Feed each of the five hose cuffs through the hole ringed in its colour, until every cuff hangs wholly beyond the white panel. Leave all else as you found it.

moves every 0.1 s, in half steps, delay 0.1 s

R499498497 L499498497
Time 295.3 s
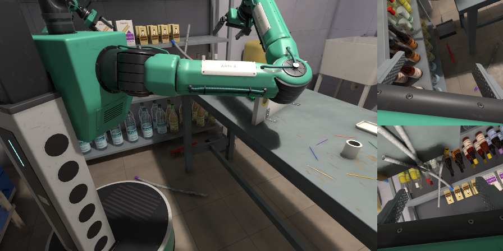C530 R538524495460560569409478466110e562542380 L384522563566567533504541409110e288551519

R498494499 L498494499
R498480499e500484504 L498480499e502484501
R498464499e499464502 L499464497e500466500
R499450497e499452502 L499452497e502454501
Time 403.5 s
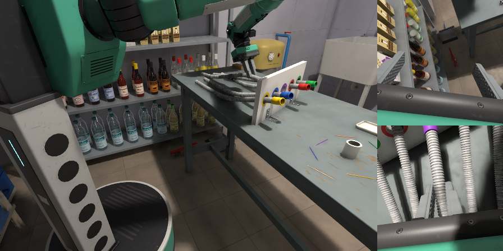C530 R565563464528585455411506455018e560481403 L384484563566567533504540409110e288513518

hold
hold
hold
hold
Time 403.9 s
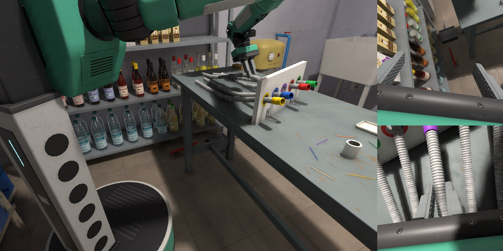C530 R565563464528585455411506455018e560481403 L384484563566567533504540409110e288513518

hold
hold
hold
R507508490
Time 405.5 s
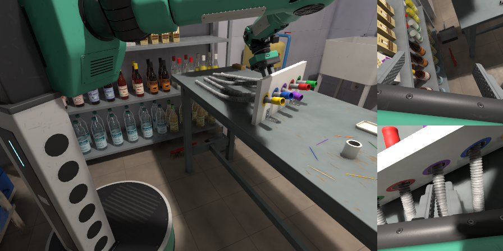C530 R579566439528585455411506455020e562490376 L384484563566567533504541409110e288513518

hold
hold
hold
hold
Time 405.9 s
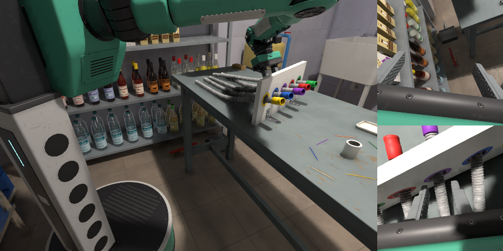C530 R580566437528584454411506455036e562491373 L384484563566568533504540409110e288513519

hold
hold
hold
R496498498
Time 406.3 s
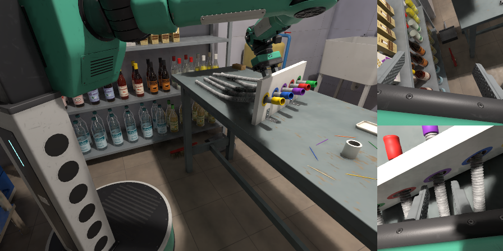C530 R580566437528584454411506455036e562491373 L384484563566568533504541409110e288513519

hold
hold
hold
R496482504
R493464510
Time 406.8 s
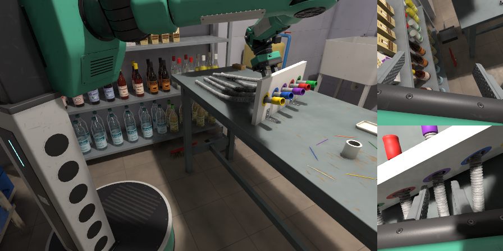C530 R580566437528584454411506455036e562491373 L384484563566568533504541409110e288513519

R488438514504498502500
R488416514504496504500
R493402505507492508500
R499400497511486510530
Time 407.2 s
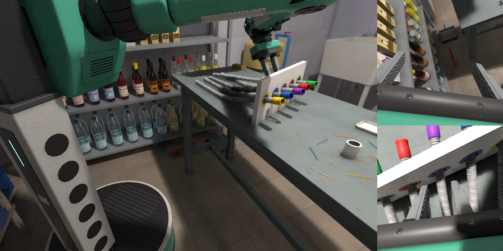C530 R578557440528585456411506454036e561489372 L384484563566568533504540409110e288513519

R507408490513482513500
R512420486514478516540
R515430483516478517537
R515440483517478515533
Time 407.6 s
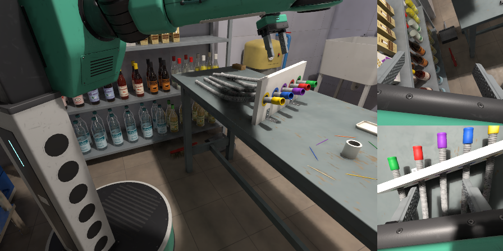C530 R579534439524592469418502443077e559489363 L384484563566567533504541409110e288513519

R512454486512484513500
R507468490507490508500
R504482496504494504500
hold
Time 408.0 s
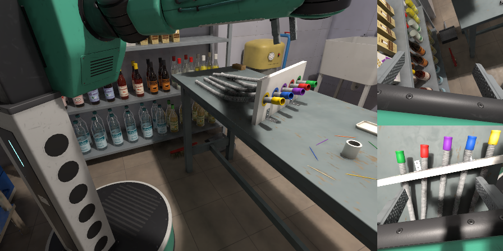C530 R582524436518596480426500433110e558491357 L384484563566567533504541409110e288513519

hold
hold
hold
hold
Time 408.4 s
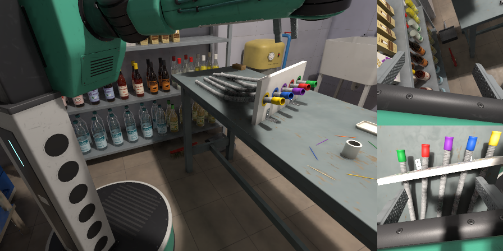C530 R582524436517597481426500432110e558491356 L384484563566568533504540409110e288513519

hold
hold
hold
hold
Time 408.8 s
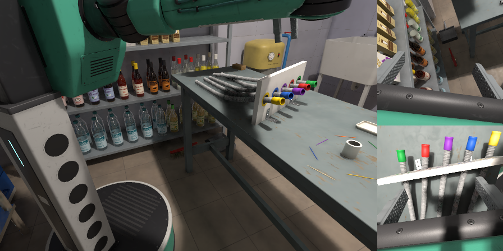C530 R582524436517597481426500432110e558491356 L384484563566568533504541409110e288513519

done
